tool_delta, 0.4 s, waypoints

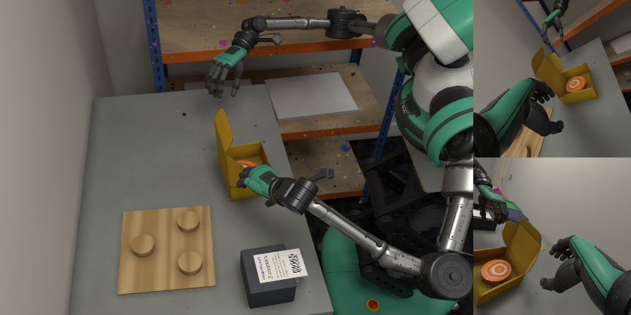R -29 862 1115, -16 87 -47, -60 -46 -66, 55, tips 15 12 125, 21 82 125, 4 82 126, -13 82 122, -27 84 109. L 62 930 799, -15 95 28, 55 31 -77, 55, tips 15 -11 124, 21 -82 125, 4 -82 125, -12 -82 122, -27 -85 110. Base. Camera 1068, 0 71 70, 100 0 0

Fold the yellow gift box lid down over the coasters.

R456538554522518478499t500500500i500500501m500500500r500500499l500500500 L432432491507514467499t500500500i500500500m500500500r500501500 B500500500
